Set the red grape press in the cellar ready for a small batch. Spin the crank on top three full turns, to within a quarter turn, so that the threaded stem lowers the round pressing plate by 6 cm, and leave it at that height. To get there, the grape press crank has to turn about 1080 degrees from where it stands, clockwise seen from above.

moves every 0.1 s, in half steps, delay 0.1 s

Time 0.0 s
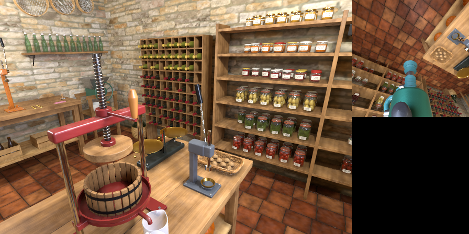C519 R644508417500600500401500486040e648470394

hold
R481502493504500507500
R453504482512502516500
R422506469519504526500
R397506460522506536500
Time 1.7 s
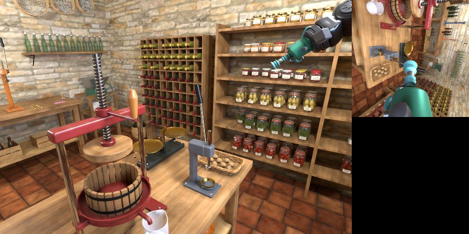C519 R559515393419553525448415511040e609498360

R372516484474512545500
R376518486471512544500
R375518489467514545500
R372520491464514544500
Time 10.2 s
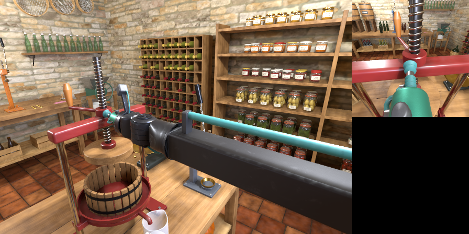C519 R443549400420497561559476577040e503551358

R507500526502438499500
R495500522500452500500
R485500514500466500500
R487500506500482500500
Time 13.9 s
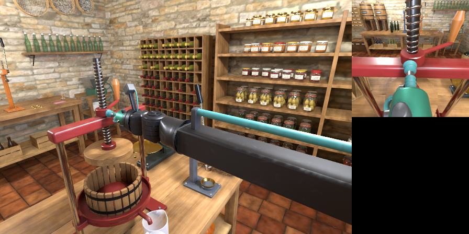C519 R445549402413498549548476584040e505551362

R497498521502452499500
R484500512500466500500
R487500506500482500500
hold
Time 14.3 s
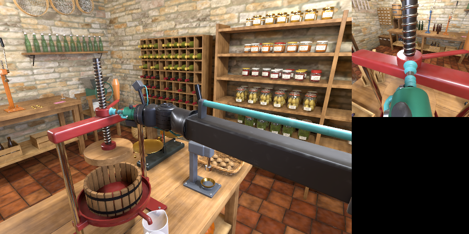C519 R443549406403498525525475594040e508550376

hold
hold
R497500499500500500460
R497500499500502500500
R499500498500508500500
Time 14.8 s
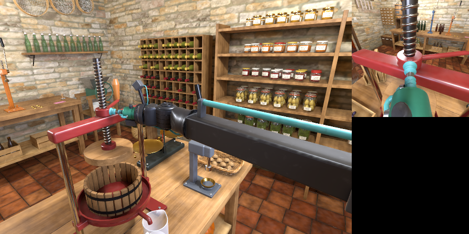C519 R443549406403498525525475594040e508550376

R500500496500516500500
R497500492498526501500
R495500489498532501500
R493500485498536501500
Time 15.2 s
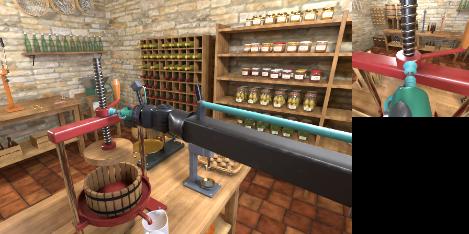C519 R443549405409498541540476588000e506550368

R492500486500536500500
R490500485500536500500
R489500486500536500500
R487500487498536501500
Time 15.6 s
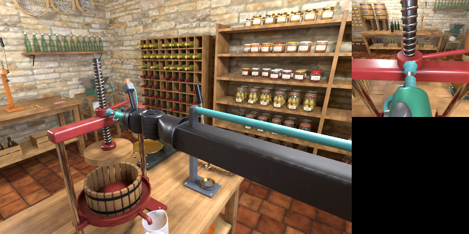C519 R442549403422498562561476575000e499551357

R485500488498536501500
R482500486498536501500
R480500487499534503500
R479500489499534503500
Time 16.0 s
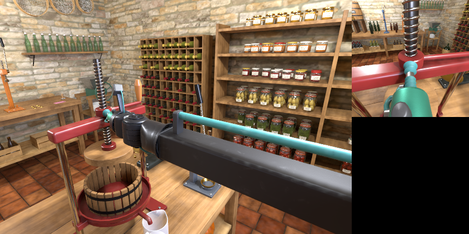C519 R440549401440498580578477558000e489550348

R482500495499534503500
R486500497500522500500
R491500496
hold
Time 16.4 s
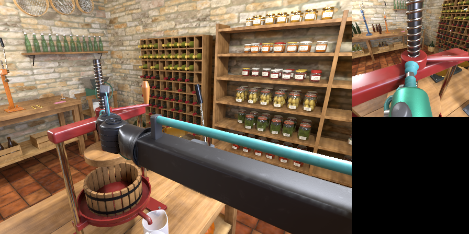C519 R439549401454498589587478544000e481550343

R493500497
R497500495501498502530
R508498483501492502500
R522496472502484499500
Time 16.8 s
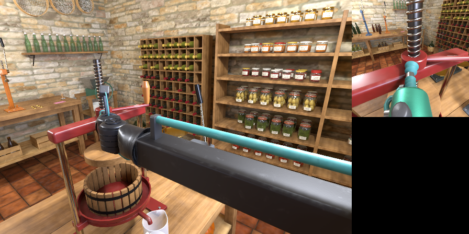C519 R439549401453498588586478546000e482550343

R543492466502484499500
R556484472501486502500
R565484490501488502500
R575482503501490502500
